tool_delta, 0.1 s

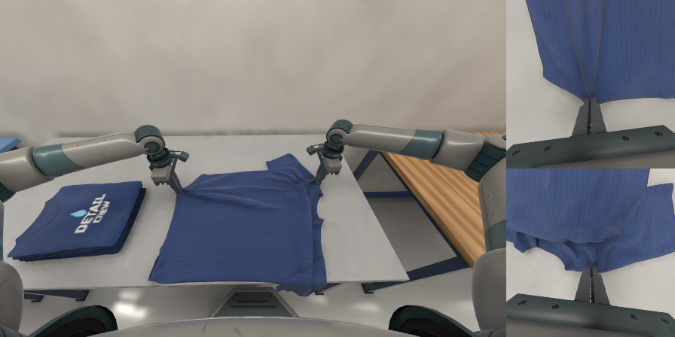R 288 596 458, 0 100 0, -2 0 100, 4. L -306 577 398, 0 100 0, 9 0 -100, 3. Base. Head 0 48. Camera 1434, 0 75 67, 100 0 0

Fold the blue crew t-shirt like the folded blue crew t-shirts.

R492502500500500500501 L494497498500500500501 E500499
